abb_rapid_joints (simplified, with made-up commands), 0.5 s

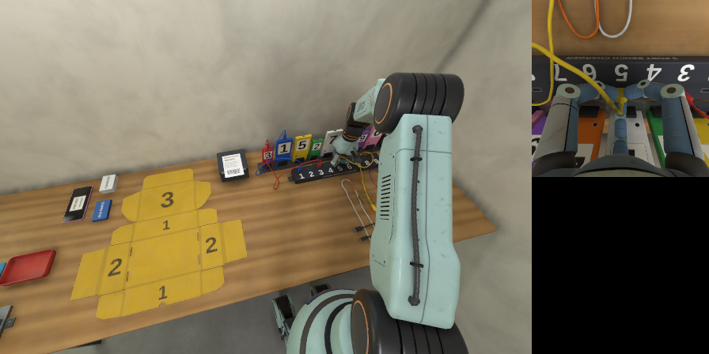R joints 25 48 80 5 44 -87, 515 -252 825, 0 0 -100, 51 86 0, 9, tips 0 -12 131, 12 7 132, -10 6 131. Torso joints 270. Base. Camera 40 194 1509, 56 -14 -81, -24 -97 0
MoveAbsJ [24.8,48.2,79.9,4.6,44.5,-87.4], v10, fine, tool0;
g_MoveTo 8.7;
Set_thumb [0.0,-11.8,130.8];
Set_index [11.7,7.1,131.8];
Set_middle [-9.9,6.1,131.5];
Set_torso [270.1];
Set_base [0.0,0.0,0.0];

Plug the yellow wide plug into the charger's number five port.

MoveAbsJ [24.7,49.1,79.8,4.6,44.2,-87.4], v20, fine, tool0;
g_MoveTo 0.0;
Set_thumb [0.0,-12.6,130.6];
Set_index [11.9,8.0,132.0];
Set_middle [-10.8,6.2,131.6];
Set_base [0.0,0.2,0.0];
